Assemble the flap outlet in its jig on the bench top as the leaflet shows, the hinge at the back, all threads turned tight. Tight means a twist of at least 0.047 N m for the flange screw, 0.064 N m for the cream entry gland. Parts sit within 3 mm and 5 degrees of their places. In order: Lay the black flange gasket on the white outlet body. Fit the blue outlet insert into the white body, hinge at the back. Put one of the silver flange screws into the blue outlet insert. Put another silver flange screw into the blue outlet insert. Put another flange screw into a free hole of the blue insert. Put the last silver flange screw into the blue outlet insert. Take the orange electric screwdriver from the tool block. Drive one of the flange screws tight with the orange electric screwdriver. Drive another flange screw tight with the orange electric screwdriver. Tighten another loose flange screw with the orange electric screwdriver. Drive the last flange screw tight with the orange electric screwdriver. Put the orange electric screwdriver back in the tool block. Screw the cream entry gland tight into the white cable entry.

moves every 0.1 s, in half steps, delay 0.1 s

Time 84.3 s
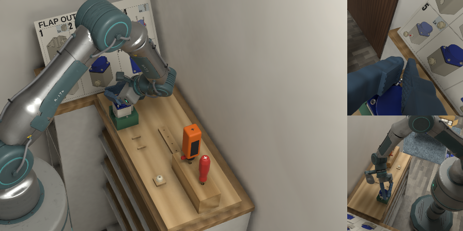C547 R465840586431561540540486590004e471722525

hold
R499500498
R499500498
R498502497
hold
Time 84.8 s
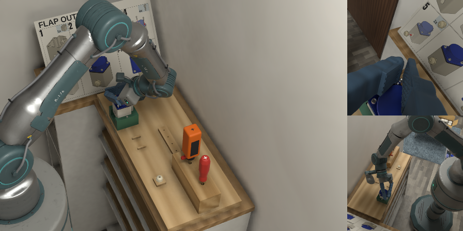C547 R466841586431561540540486590004e471722525

R499498498
hold
R499496498
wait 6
R499498498
R499500498
hold
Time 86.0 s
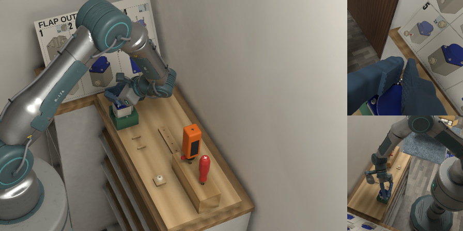C547 R465841586431561540540486590004e471722525

R498500497
R498500497
hold
R499500498
hold
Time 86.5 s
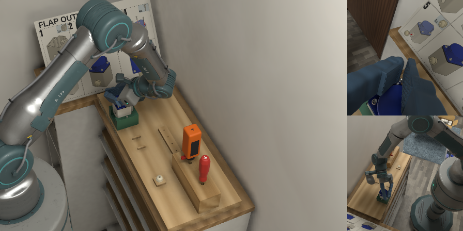C547 R465842586431561540540486590004e471722525

hold
R501498497500500500509
hold
R499498498500500500510
R499498498500500500503
hold
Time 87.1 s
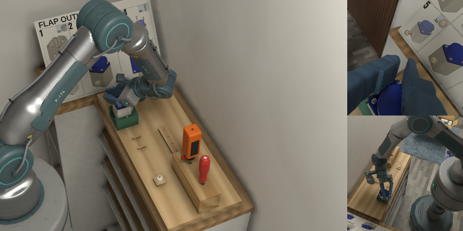C547 R466842586431561540540486590016e472723525

hold
hold
hold
R499474496502498499500
R499452491503494498540
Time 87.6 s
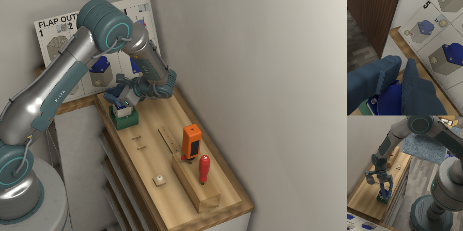C547 R466842586431561540540486590008e472723526

R498440479506482491540
R500440467510468486540
R508438454516452480540
R515438442519442478526
R525442436520438475500
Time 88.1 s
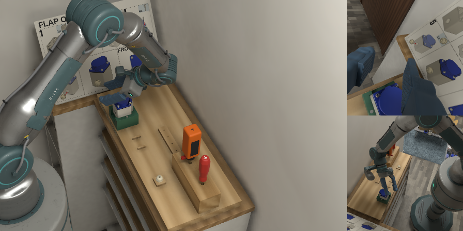C547 R466828580430565530518476595048e466713520

R534446432518436473500
R543452431518436473500
R548458430520434475500
R555462430521434474500
R561466429520436472500
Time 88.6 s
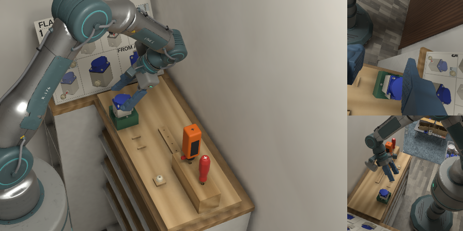C547 R475815563438578505459462583058e460704512

R564468429518436473500
R566470430518434473500
R571472429520434472500
R575476429520436472500
R580480428520436472500
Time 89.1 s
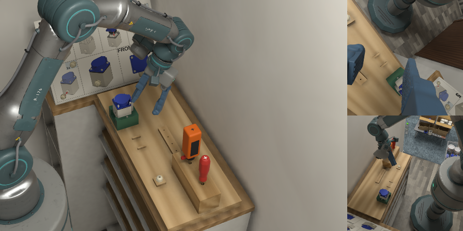C547 R492808545461592491414467538058e454696503

R585486430520436472500
R594492431518438473500
R595498433517442475500
R586502441515450476500
R574506452513458480500
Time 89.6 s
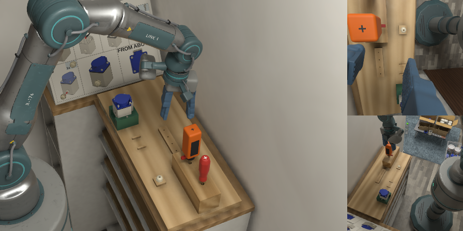C547 R515805527488599494403487481058e452691492

R552510466507470486500
R533512481503482491500
R514508493501492494500
hold
hold
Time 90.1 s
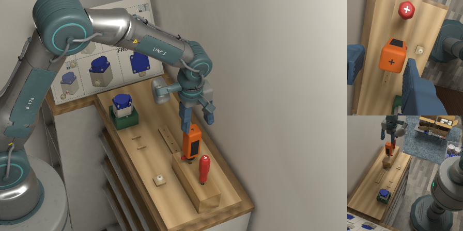C547 R528808519500600500409500458058e454691488

hold
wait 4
R496498501
hold
hold
hold
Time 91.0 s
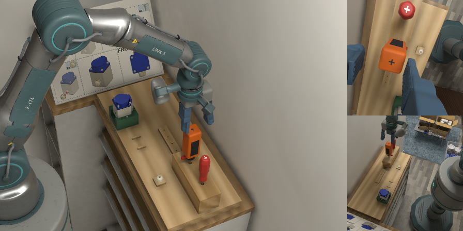C547 R527808519500600500409500458058e454691488

R496520501500498500500
R494544499
R494568499501498502500
R497576499502498499500
R497572499
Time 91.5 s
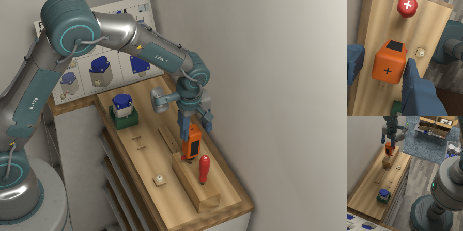C547 R527818519499600500410499457058e458694490

R497554499
R498534501
R501516502
R501504502
hold
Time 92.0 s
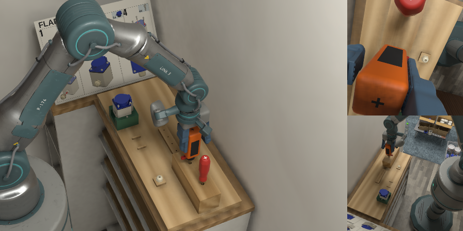C547 R528830519500600500410500456058e465698493

R497498499
R497498499500500500460
R497498499500500500460
R497498499500500500460
hold
R497498499500500500460
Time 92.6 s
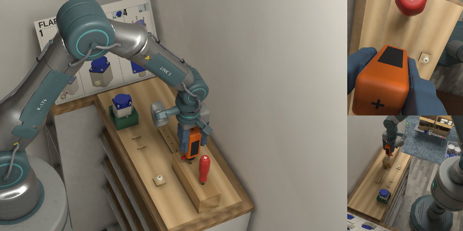C547 R528830519500600500410500456041e465699493

R497496499500500500490
R497496499500500500490
R497496499500500500490
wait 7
R497494499
hold
hold
hold
R497474499
R497448499
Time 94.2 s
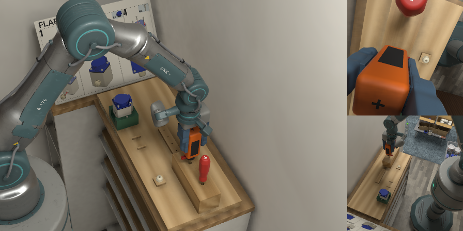C547 R528830519500600501410501456041e465699493

R497420499
R494404502
R480404513
R462420530
R440450551
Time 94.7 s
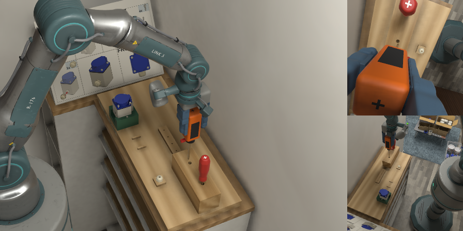C547 R525809521500600501410501456041e454692489

R424476567
R415488575
R414490576
R414490573501502502500
R413490572
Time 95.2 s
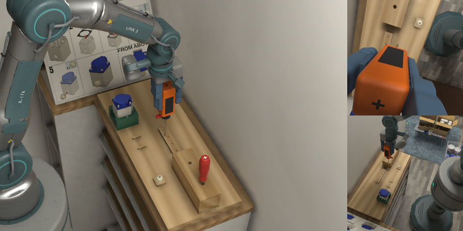C547 R506804539501600500410501456041e442687492

R416488572
R416488572
R416490572
R416490572
R421490569
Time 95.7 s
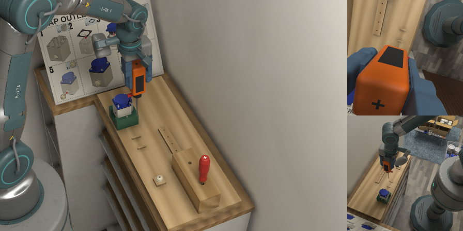C547 R484802558500600499410500457041e433686496

R430492561
R449502543
R469508525
R487506509
R496500501
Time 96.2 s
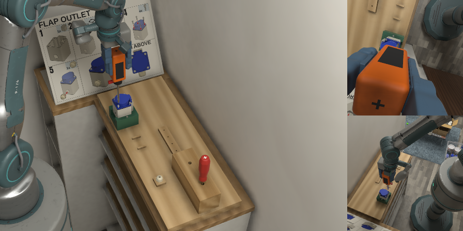C547 R470803571500600500410500457041e429687502

hold
R499496498502502499500
hold
hold
hold
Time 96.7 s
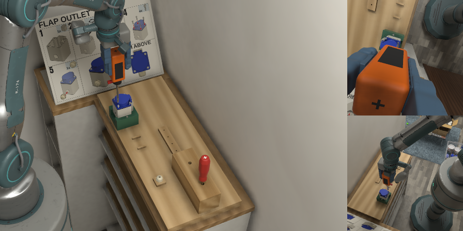C547 R470803571500600500409500458041e429687502

hold
R501496494
R503496493
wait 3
R499498498
R497502499
R497504499
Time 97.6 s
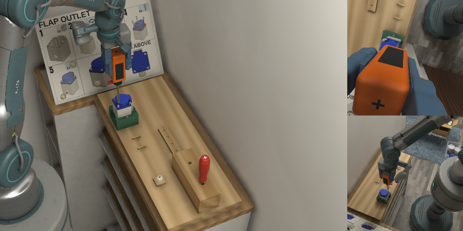C547 R470803570500600500409500458041e429687502

R498504497
R499504496
R499502496
R498502497
R498500497
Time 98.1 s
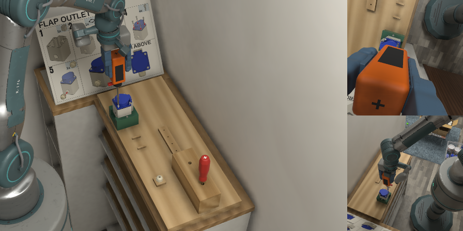C547 R470805571500600500409500458041e430687503

R501500497
R501500497
hold
R498498497
R498498497
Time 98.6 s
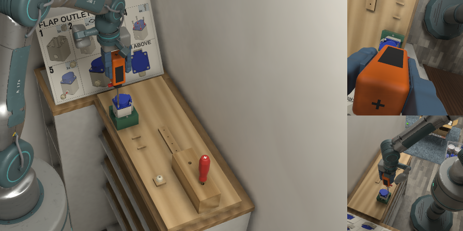C547 R470806571500600500409500458041e430687504

R499500496
hold
R501496497
hold
hold
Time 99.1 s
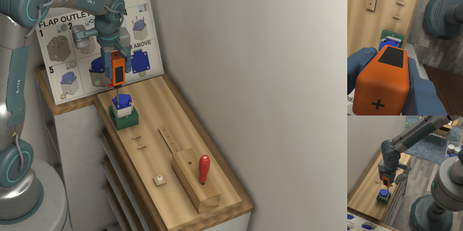C547 R470807571500600501409500458041e430687504

R498496497
hold
hold
hold
R499500496
R499504496
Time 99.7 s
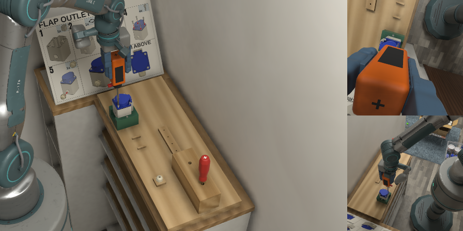C547 R470807571500600500409500458041e430687504

R499506496
R501508497
hold
hold
R498508497500502500500
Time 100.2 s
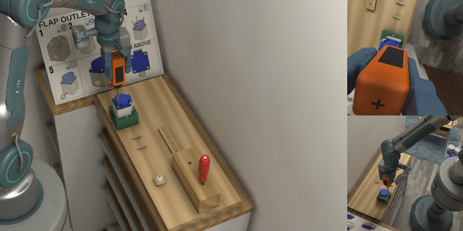C547 R470807571500600500409500458041e430688504

hold
hold
hold
hold
hold
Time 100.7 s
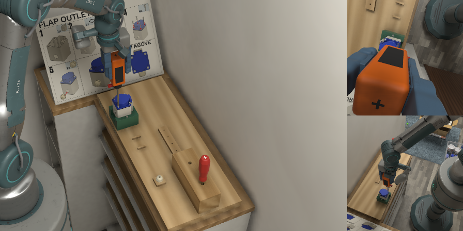C547 R470807571500600501409500458041e430688504

R499508496
hold
R499508498500502500500
R499506498
hold
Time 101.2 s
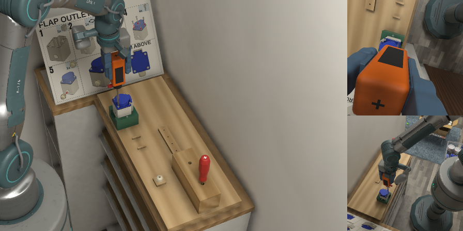C547 R470807571500600500409500459041e430688504

R499508496
hold
hold
hold
R499506498500502500500
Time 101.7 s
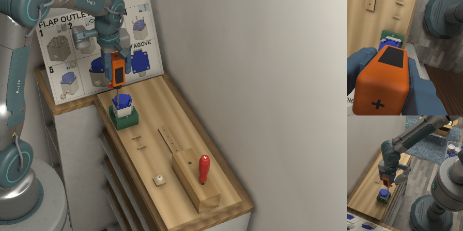C547 R470808571500600501409500459041e431688504

hold
R498508497
hold
hold
hold
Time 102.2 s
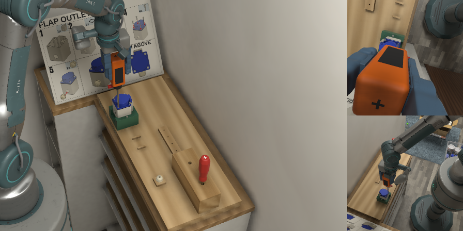C547 R470808571500600501408501460041e431688504

R499506498498502501500
hold
R499508496
hold
hold
